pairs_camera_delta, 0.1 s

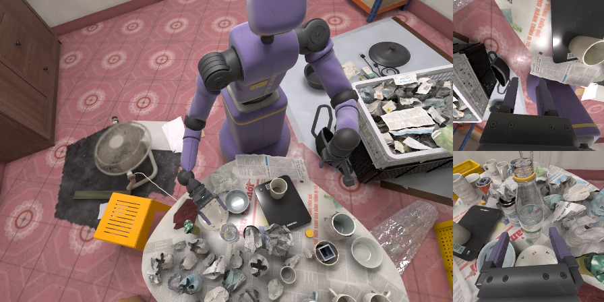R -38 235 796, 64 77 -1, -76 62 -20, 68. L 356 48 754, 13 45 88, -99 5 12, 34. Camera 944, -13 -46 -88

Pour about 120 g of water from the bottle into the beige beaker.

R: position x=+1 y=+3 z=+6 rotation rx=-0.2 ry=+0.0 rz=+0.0 | L: position x=+1 y=+4 z=+7 rotation rx=+0.0 ry=-0.1 rz=+0.0
